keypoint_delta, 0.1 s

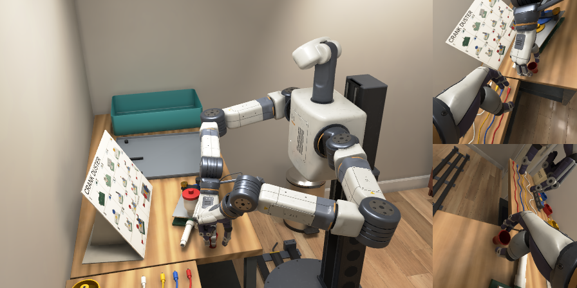R -35 886 1084, 0 100 0, -15 0 -99, 46, tips 15 16 124, 24 77 126, 6 77 125, -10 42 59, -22 39 54. L -19 785 954, 0 100 0, 83 0 -56, 40, tips 14 -19 125, 24 -74 126, 6 -75 125, -10 -40 66, -22 -39 60. Base. Camera 926, -1 45 89, 100 2 0

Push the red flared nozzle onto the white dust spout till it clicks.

R500500500501500504499500496t500500500i499500500m500501500r500498505l500500502 L500500500t500500500m500500500r500500500l500500500
